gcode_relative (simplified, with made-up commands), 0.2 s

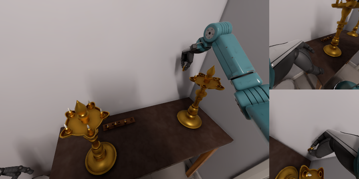R 606 -468 363, 0 0 -100, 100 -10 0, 1, tips 15 34 124, 17 57 125, 6 45 63. L 362 315 149, -18 -65 -74, -96 26 0, 48, tips 15 -4 125, 15 -90 126, 6 -44 74. Base. Head -18 38. Camera 145 -27 652, 75 -24 -62, -31 -95 0

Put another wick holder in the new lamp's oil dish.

T1 G91 G1 X-9.1 Y-42.1 Z17.2 A0.1 B-0.1 C-0.4 S0.0
T2 G91 G1 X0.0 Y0.0 Z0.0 A0.0 B0.0 C0.0 S47.8
